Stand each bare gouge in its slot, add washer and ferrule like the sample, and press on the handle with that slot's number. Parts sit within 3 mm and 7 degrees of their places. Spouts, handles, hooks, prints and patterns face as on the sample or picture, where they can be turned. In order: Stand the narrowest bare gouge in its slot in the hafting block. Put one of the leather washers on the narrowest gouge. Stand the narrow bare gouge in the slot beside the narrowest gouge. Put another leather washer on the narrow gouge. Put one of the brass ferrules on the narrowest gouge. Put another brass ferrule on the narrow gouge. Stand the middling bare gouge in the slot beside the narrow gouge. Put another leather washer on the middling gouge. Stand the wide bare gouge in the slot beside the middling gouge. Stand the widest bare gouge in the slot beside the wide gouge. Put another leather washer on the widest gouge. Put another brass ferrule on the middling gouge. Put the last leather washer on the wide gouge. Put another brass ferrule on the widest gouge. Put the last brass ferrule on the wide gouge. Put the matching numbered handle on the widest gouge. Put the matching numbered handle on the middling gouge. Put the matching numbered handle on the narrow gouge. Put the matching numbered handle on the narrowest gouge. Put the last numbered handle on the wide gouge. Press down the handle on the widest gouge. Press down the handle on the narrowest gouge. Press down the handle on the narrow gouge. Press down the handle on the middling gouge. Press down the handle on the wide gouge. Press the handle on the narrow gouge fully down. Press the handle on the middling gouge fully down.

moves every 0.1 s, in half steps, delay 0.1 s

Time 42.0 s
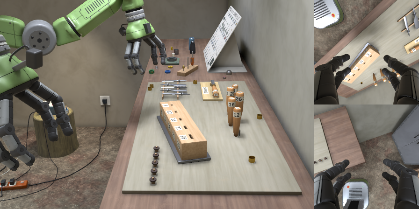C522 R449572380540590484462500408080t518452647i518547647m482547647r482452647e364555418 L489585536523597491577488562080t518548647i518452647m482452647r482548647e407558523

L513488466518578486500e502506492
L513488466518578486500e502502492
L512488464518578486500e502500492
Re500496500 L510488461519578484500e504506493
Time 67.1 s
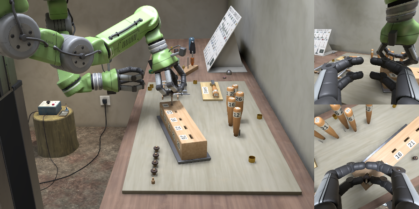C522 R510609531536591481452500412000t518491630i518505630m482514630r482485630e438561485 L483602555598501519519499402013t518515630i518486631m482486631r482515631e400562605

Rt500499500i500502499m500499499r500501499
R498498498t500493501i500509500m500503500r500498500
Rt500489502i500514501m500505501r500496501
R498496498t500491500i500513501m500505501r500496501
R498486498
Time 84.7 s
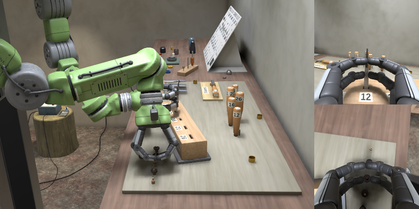C522 R493628457505591460401500488000t518492630i518504630m482515631r482486630e418573456 L510605519598494519519499402000t518509630i518494629m482489631r482511631e409581567

Lt500497498i500505498m500509495r500491495
Ri500498498 L500500500t500496498i500506497m500510494r500490494
L500508500
L498516500t500501500i500499500m500505497r500495497
Rt500501499 L498522500i500498501m500504498r500496498
L498526500
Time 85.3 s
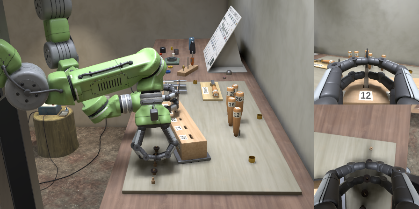C522 R493628457505591460401500488000t518492630i518505630m482515631r482486630e418573456 L510607519598494519519499402000t518508629i518496628m482489631r482511631e409581566

L498528502t500499499i500500499m500505497r500495497
L502524502t500497498i500504497m500509495r500491495
L502514502t500496498i500506497m500510494r500490494
L502506502
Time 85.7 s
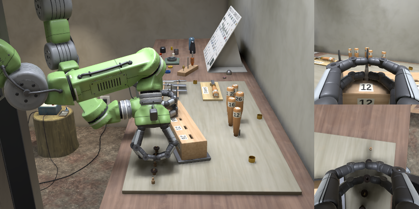C522 R493628457505591460401500488000t518492630i518505630m482515631r482486630e418573456 L510612519598494519519499402000t518508629i518495628m482489631r482511630e410582565

Lt500500499i500501499m500507496r500493496
L502500502t500504501i500494502m500500499r500499499
Lt500507502i500489503m500496500r500504500
L500500500i500489503m500495500r500505500
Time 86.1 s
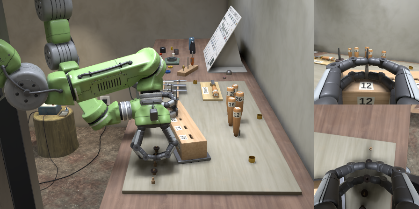C522 R493628457505591460401500488000t518492630i518505630m482515631r482486630e418573456 L510612519598494519519499402001t518510629i518493628m482489630r482511630e410582565

L490498499t500504501i500492502m500494501r500505501
L476496497500498500500i500497501
L464490504494496504500m500499500r500501500
L457480519487494511500
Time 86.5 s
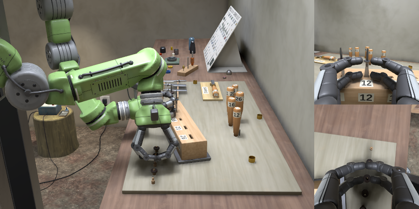C522 R493628457505591460401500488000t518492630i518505630m482515631r482486630e418573456 L507612519598495520520499402015t518515630i518484631m482484631r482516631e410582566

L459470545471488520500r500499500
L464464570460482528500t500503500i500498500m500498500r500502500
L471462582452474533500t500504500i500496500m500497500r500504500
R498498502 L477466584448466535500
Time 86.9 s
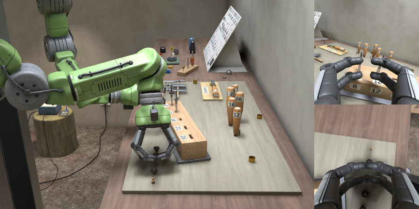C522 R493628457505591460401500488000t518492630i518505630m482515631r482486630e418573456 L499606530595516528530481407017t518517630i518483631m482483631r482517631e406578576

R500488504 L483472579448460535500m500498500r500502500
R503476510500496500500 L487478577448456535500
R512460527500492500500 L489482577450450535500
R519448549500488500500 L489486577454446535500
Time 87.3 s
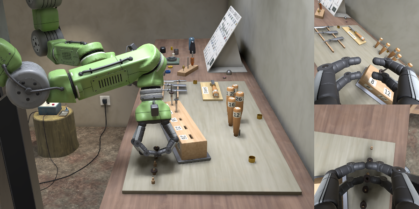C522 R494623460506591460401500486000t518492630i518505630m482515631r482486630e419572457 L495602549572556541566461436023t518519630i518480631m482481631r482519631e394572576

R526442567500484500500 L490490575458444533500
R531442576502482500500 L492492577462440532500
R535444582502480500500 L495496580468438532500
R535448584500478500500 L495502582472436534500
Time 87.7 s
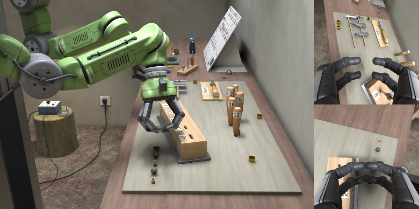C522 R499613473510592461403500475000t518492630i518505630m482515631r482486630e425568461 L492601563543579544590465474023t518519630i518480631m482481631r482519631e395573563

R533450584500478500500 L495506586478434533500
R533450584500478500500 L493510591482434533500
R531454580500482500500 L492516597488436531500
R528458572500486500500 L492520603492442529500
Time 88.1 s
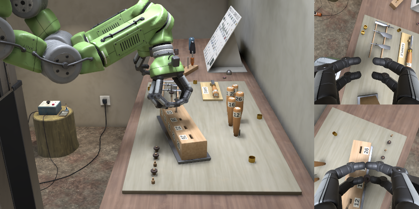C522 R508602493517591462409500459000t518492630i518505630m482515631r482486630e436560472 L490604583499592540596489527023t518519630i518480631m482481631r482519631e418571553

R519470555502490500500 L488528607497460522500
R512480533 L486534609501478512500
R503490514 L484542607502490506500e525514521
L484544605
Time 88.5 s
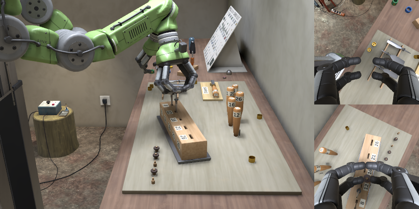C522 R511597501518591464411500455000t518492630i518505630m482515631r482486630e441557477 L488611605482592535589500546023t518519630i518480631m482481631r482519631e429570557

L486548597
L487548587
L492540565
L494528540
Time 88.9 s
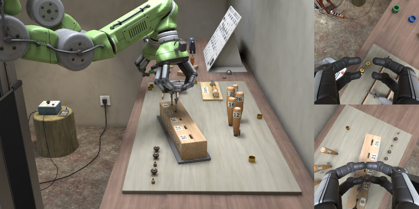C522 R511597501518591464411500455000t518492630i518505630m482515631r482486630e441557477 L485619622481592535589501546023t518519630i518480631m482481631r482519631e431573560

L497514516
L498502504
hold
hold
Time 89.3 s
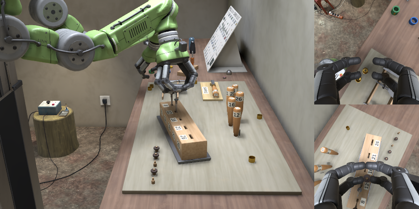C522 R511597501518591464411500455000t518492630i518505630m482515631r482486630e441557477 L485622626481591536589500546023t518519630i518480631m482481631r482519631e432574562

hold
hold
hold
hold
hold
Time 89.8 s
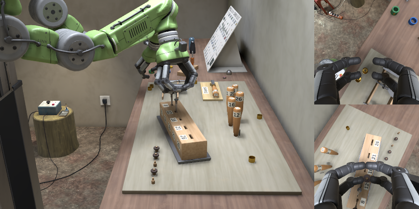C522 R511597501518591464411500455000t518491630i518505630m482515631r482486630e441557477 L485622626481591536589500546023t518519630i518480631m482481631r482519631e432574562

R496500508 L498510496
R497500524 L496524494
R499500544 L496534492
R499500558 L496538494
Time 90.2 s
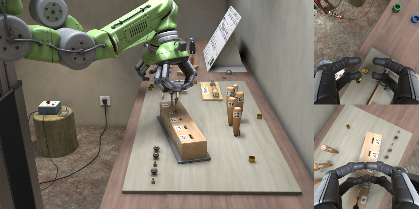C522 R511597505518591464411500455000t518492630i518505630m482515631r482486630e441556478 L485625625481591536589500546023t518519630i518480631m482481631r482519631e432575561

R499506554 L498532496
R498510538500498500500 L498524498t500496500i500503500m500503500r500497500
R497512518 L498512496t500494500i500505500m500505500r500495500
R496514504 Li500505500m500505500r500495500
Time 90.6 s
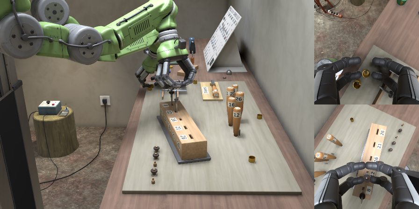C522 R511599515518591463411499455000t518492630i518505630m482515631r482486630e445555485 L485632625481591536589500546020t518518630i518481631m482482631r482518631e431576561

R498514496 Li500505500m500505500r500495500
R498514496 L498498498t500498500i500505500m500505500r500495500
R498516498 Lt500498501i500505500m500500499r500500499
R498518498 Lt500497500i500505500m500500499r500500499
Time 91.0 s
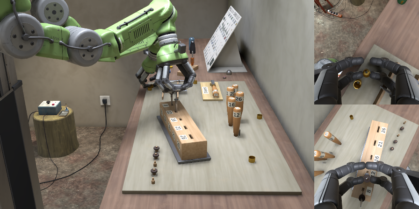C522 R511603515518591464411500455000t518492630i518505630m482515631r482486630e444557485 L485632624481591536589500546009t518513631i518488631m482486632r482514631e431576561

R498520498 Lt500497500i500505500
R496522498 Lt500496500i500505500
R498520498 Lt500496500i500505500
R498516496 Lt500496500
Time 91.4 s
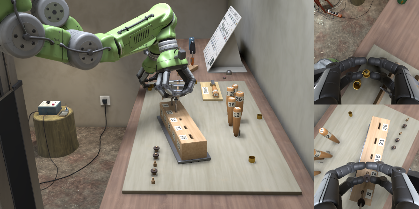C522 R511607515518591463411499455000t518492630i518505630m482515631r482486630e444559485 L485632625481591536589500546000t518509631i518493631m482485631r482515631e431576561

R498508498 Lt500496500
Lt500501499i500502498m500501499
Lt500500498i500504497m500504498r500496498
L498496500
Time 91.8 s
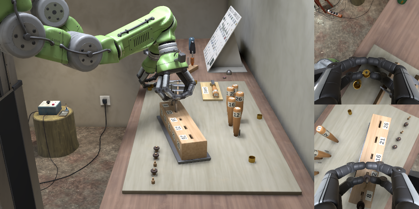C522 R511609515518591464411500455000t518492630i518505630m482514631r482486630e444560485 L485632625481591536589500546000t518508631i518495631m482485630r482515630e431576561

L498490498t500498499i500504498
L498482498r500497499
L498480498
L498480498
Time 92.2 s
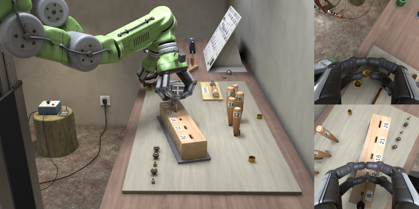C522 R511609515518591464411500455000t518492630i518505630m482514631r482486630e444560485 L485630625481591537589500546000t518508630i518495630m482486630r482514630e431576561

L498488498
R498500498
hold
hold
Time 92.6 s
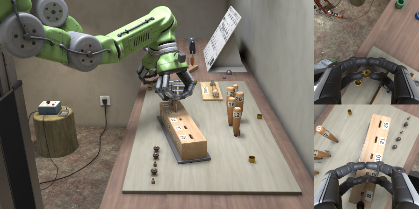C522 R511609515518591464411500455000t518492630i518505630m482514631r482486630e444560485 L485628625481591536589500546000t518508630i518495630m482486630r482514630e431576561

R498498498
R498496496t500498500i500502500m500498499r500502499 L498496498500502500500
Rt500492501i500510501m500502500r500498500 L500486492498504500500t500499499
R498496498t500489502i500515501m500505500r500495500 L505474482498506498500
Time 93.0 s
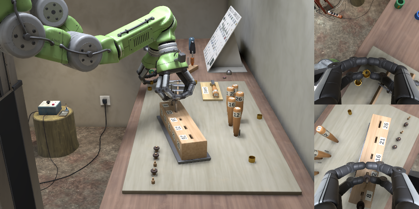C522 R511609515518591464411500455002t518489630i518507630m482515631r482485630e444560484 L485627624482591536590500544000t518508630i518495630m482486630r482514630e431575561

R498488498t500491501 L514462459498514498500i500503498
R498474498t500495500r500496500 L522454437496524500500
R498462496t500499499i500503500r500498500 L527452420494532500500
R502456494 L531454414494538498500
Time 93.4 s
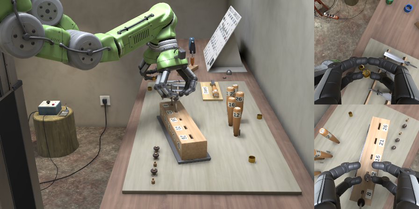C522 R511604515518591464411500455023t518480631i518519631m482519631r482480630e444558485 L490619613488592536595501530000t518508630i518496630m482486630r482514630e428574558

R513458481 L531460412494544498500
R530464464 L531462414494546498500
R549482443500498500500 L531464416496546498500i500502499
R564502426500496500500 L531466416498548498500
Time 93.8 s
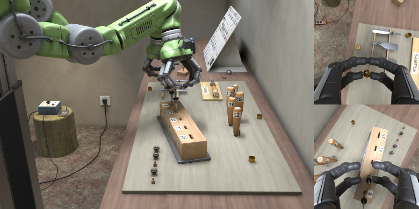C522 R517597508518591464411500454023t518481630i518519631m482519631r482480630e447555483 L497611596500594535600500499000t518508630i518496630m482486630r482514630e424572554

R569520418500496500500 L531468416498548500500
R569530418500496498500 L531468416500548498500
R569536420500496498500 L531468416500548498500
R568540422500496498500 L531468416502546498500
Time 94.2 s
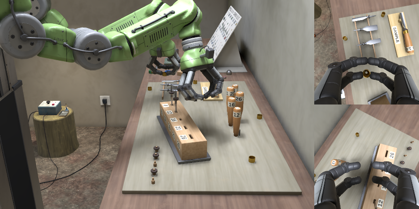C522 R532603492519591464412499452023t518481630i518519631m482519631r482480630e453557477 L504605578513593533594499465000t518508630i518495630m482486630r482514630e422570553

R568542422500494498500 L531468412504544498500
R568544422 L533468410504542496500t500499499
R568546422502496498500 L533468412504536498500
R566548424502496498500 L531470420504528498500
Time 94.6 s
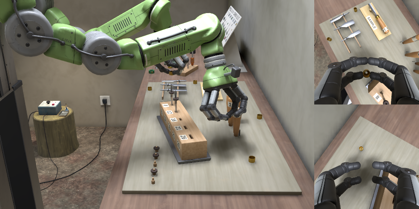C522 R546612476520591465414499449023t518481630i518519631m482519631r482480630e461558472 L511598560524592531579500439000t518509630i518496630m482486630r482514630e425568552

R562546428500496498500 L522478437502518498500
R556540437500496498500 L514486459500512498500
R541530455 L505492482
R524518473
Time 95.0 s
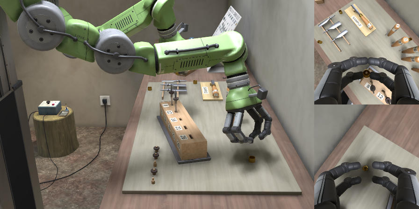C522 R558621462520592465415499448023t518481630i518519631m482519631r482480630e470555467 L515595551528591530573500432000t518509630i518496630m482486630r482514630e428567550

R509508487 L496498500500500500500
hold
hold
hold
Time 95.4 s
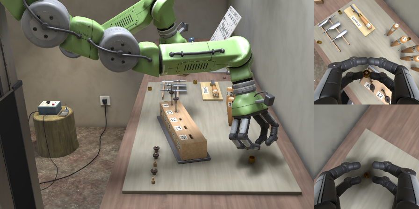C522 R560622461521591465415500448023t518481630i518519631m482519631r482480630e472555467 L515595551528591530573500431000t518509630i518496630m482486630r482514630e428567550

R498512500 L493500486
R498524502 L486500471
R496534504 L475502449
R496534504500498498500 L470502438
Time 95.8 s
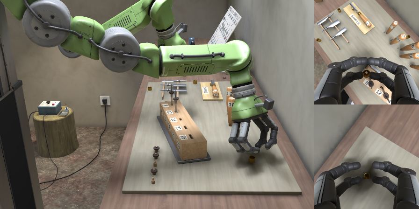C522 R560626461521591465415500448023t518481630i518519631m482519631r482480630e472555467 L513595547528591530573500432000t518509630i518496630m482486630r482514630e428567550

R496530502 L475508445
R498522500t500504500i500497500m500497500r500503500 L482512465
R498514500t500506500i500495500m500495500r500505500 L491516483
Ri500495500m500495500 L496516494
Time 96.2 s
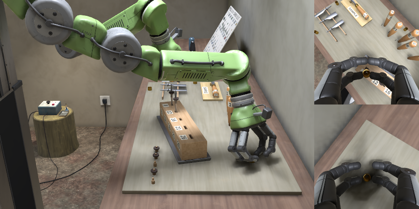C522 R560632462522591465415500447020t518482630i518518631m482518631r482481630e473555467 L509597537528591530573500432000t518509630i518496630m482486630r482514630e426567549

R498500500t500504500i500495500m500495500r500505500 L498516500
Ri500495500m500495500r500505500 L498516500
Rt500502500i500495500m500500499r500499500 L498520500
Rt500503500i500495500m500500499r500499500 L500522498
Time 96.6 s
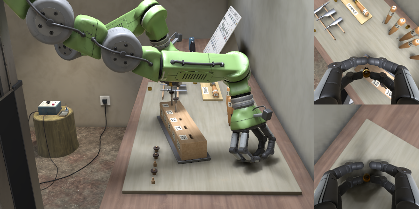C522 R560632462522591465415500447009t518487631i518512631m482514632r482485631e473555467 L509601537528591530573500432000t518509630i518496630m482486630r482514630e425569549

Rt500503500i500495500 L500522500
Rt500504500i500495500 L498520500
Rt500504500i500495500 L498512500
Rt500504500
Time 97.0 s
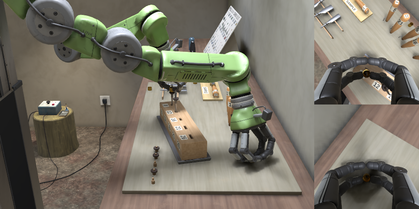C522 R560632462522591465415500447000t518492631i518506631m482515631r482484631e473555467 L509606537528591530573500432000t518509630i518496630m482486630r482514630e425571550

Rt500504500
Rt500500499i500497498m500498499r500502499
Rt500500498i500496497m500497498r500504498
hold
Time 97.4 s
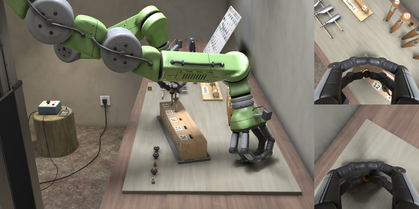C522 R560632462522591465415500447000t518493631i518506632m482514630r482484631e473555467 L509606537528591530573500432000t518509630i518496630m482486630r482514630e425571550

R496490500t500502499i500495498m500496499r500504499
R496482500t500502499i500496498r500504499
R496478500
R498480498
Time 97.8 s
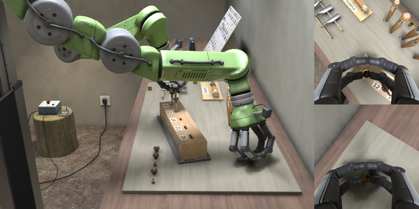C522 R560630462522591465415500447000t518492630i518504631m482514630r482485631e472556467 L509606537528591530573500432000t518509630i518496630m482486630r482514630e425571550

R498488498
hold
hold
R498498500 L498498500
Lt500502500i500498499m500501499r500499499
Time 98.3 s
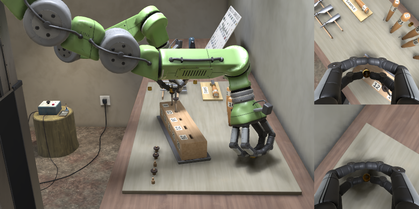C522 R560628462522591465415500447000t518492630i518504631m482514630r482486631e472556467 L509606537528591530573500432000t518509630i518496630m482486630r482514630e425571550

Ri500497498 Lt500507501i500491500m500497500r500503500
R496496500t500501499 L498496500t500511502i500486500m500495500r500505500
R490492507 L498486500t500509501i500487501m500495501
R481484517 L498474500t500505500
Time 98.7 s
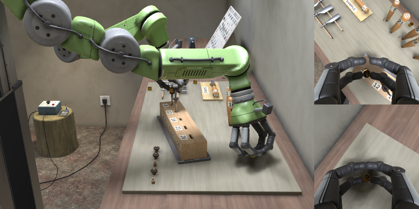C522 R560628462522591465415500447000t518492630i518504631m482514630r482486631e471556467 L509605537528591530573500432014t518517631i518486630m482483630r482517630e425570550

R464474532 L496466504
R451462547500498500500 L497464514500502502500
R439454558 L500472540500506504500
R434448564500496500500 L504484566498510506500t500498500i500502500m500502500r500498501
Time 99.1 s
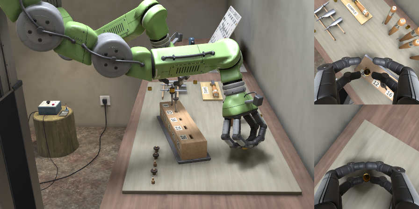C522 R552622469523591466416501446000t518492630i518504631m482514630r482486631e462560470 L509599539528592529572500431023t518520631i518481631m482480631r482519630e425568550

R432448566500496502500 L505502590499516510500t500496499i500504499m500504499r500497499
R432448566500496502500i500498498 L508512602497520512500t500498500i500502500m500502500r500498500
R434448568500496502500 L506520604497522514500
R434448568500496502500 L506522602497524514500
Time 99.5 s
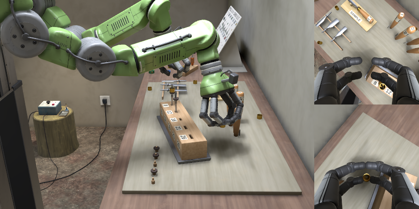C522 R539611483524591467418501443000t518492630i518504630m482514630r482486631e452562473 L511600558524594524563504423018t518517631i518483630m482483631r482517630e425568552

R434448566498496502500 L506524598497528514500
R432448564498496502500 L506526596497528514500
R436452562500496502500 L508524594497528514500
R443458553 L508524594497528514500
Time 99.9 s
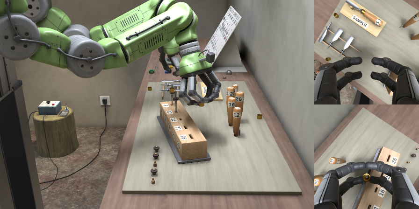C522 R527602495525591467419500441000t518492630i518505630m482514630r482486631e447560476 L512604575518597518549507413018t518517631i518483631m482483631r482517630e428567554

R458468541 L506526594495530512500
R473480526 L506528594493530512500
R487490511 L506528594495528510500
R494496502500500500500 L508528594495526510500
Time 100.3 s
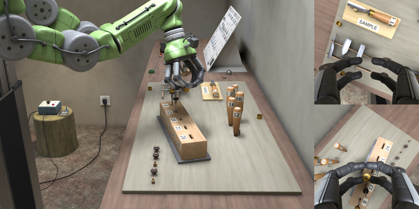C522 R518595504525591468420500440000t518492630i518505630m482514630r482486631e443557479 L514611597510599509526506404018t518517631i518483631m482483631r482517630e439564563

L506530596495526510500
L506528598494526508500
L506528596494522506500
L505526588496516504500
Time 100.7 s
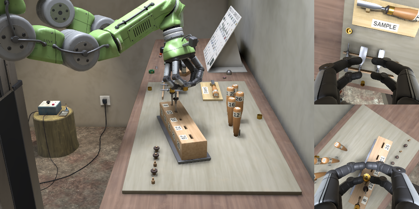C522 R518595505525591468420500440000t518492630i518505630m482514630r482486631e443557479 L515618618504600502508502400018t518517631i518483631m482483631r482517630e450560575

L504520566498512502500
L502512540
L501504518
L498498502502500500500
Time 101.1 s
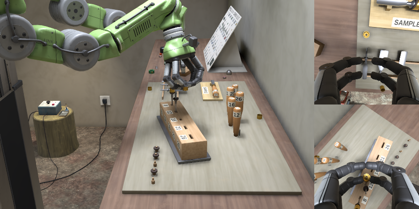C522 R518595505525591468420500440000t518492630i518505630m482514630r482486631e443557479 L516622630502600499501499400018t518517631i518483631m482483631r482517630e455558582

hold
L498498496
hold
R498500500 L498500498
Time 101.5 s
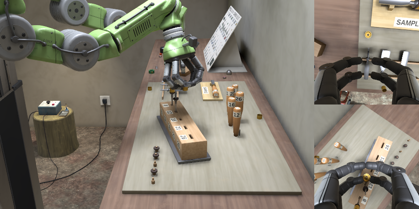C522 R518595505525591468420500440000t518492630i518505630m482514630r482486631e443557479 L516622630502600500501500400018t518517631i518483631m482483631r482517630e455558582

R491500511 L496510496500504498500
R483500523 L492522494500506498500
R472500538t500501499 L490532493500508498500
R467504548 L490536495500508498500
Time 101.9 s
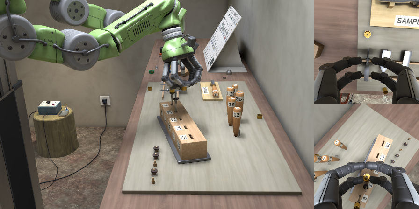C522 R516595508525591467420500440000t518492630i518505630m482514630r482486631e443557481 L516626630503600500498500400018t518517631i518483631m482483631r482517630e453560581

R470510540 L494532494
R483514523 L496522496t500498500i500503500m500503500r500497500
R492514506 L498510498t500496500i500505500m500505500r500495500
R498514500 L498504498i500505500m500505500
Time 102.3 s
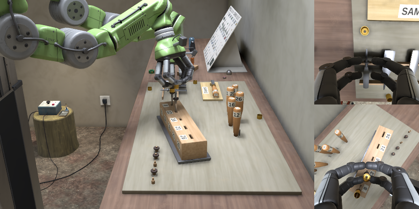C522 R511598515525591467420500440000t518492630i518505630m482514630r482486631e442558483 L515632629503600499495500400016t518516631i518484631m482484631r482516630e453561581

R498516496 Lt500496500i500505500m500505500r500495500
R498518496 L498498498t500496500i500505500m500501500r500500501
R498520498 Li500505500r500501500
R498522498 Lt500496500i500505500m500500499
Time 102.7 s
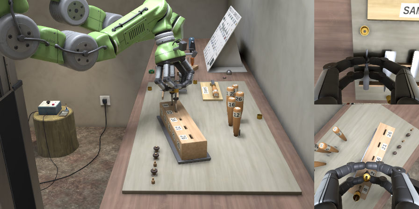C522 R511601515525591467420500440000t518492630i518505630m482514630r482486631e441560483 L515632629503600500495500400005t518511631i518490631m482487632r482513631e453561581

R498520498 Lt500496499i500505499r500500499
R498518498 Lt500496500i500504500
R498510498 Lt500500499i500502499m500502499r500498499
Lt500498497i500505496m500506497r500494497
